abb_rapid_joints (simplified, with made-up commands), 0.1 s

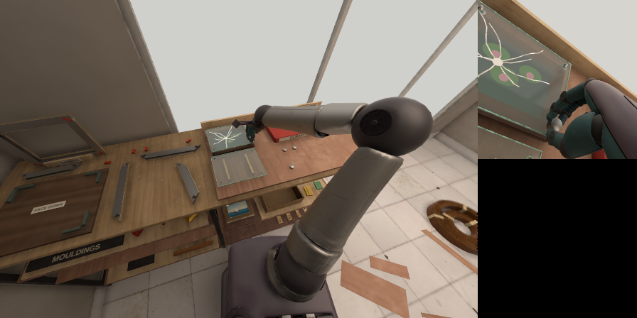R joints 36 33 53 100 -55 30 38, 599 61 66, -2 -1 -100, 99 13 -2, 9, tips 14 35 123, 25 58 125, 6 60 125, -10 43 56, -22 42 51. Torso joints 592. Base. Camera 18 150 613, 64 -3 -77, -5 -100 0
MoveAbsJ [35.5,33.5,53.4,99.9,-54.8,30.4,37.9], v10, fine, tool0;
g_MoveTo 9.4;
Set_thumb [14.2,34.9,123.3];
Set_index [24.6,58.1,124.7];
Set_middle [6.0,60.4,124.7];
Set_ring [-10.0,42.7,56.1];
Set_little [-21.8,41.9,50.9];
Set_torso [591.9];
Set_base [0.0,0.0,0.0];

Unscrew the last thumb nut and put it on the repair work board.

MoveAbsJ [50.1,53.0,75.7,93.4,-47.4,39.9,-8.8], v1000, fine, tool0;
g_MoveTo 0.0;
Set_thumb [16.8,53.8,115.9];
Set_index [21.5,48.6,121.2];
Set_middle [6.0,49.9,120.2];
Set_ring [-10.3,42.3,56.4];
Set_little [-21.3,41.6,51.0];
Set_base [-0.2,0.1,0.0];
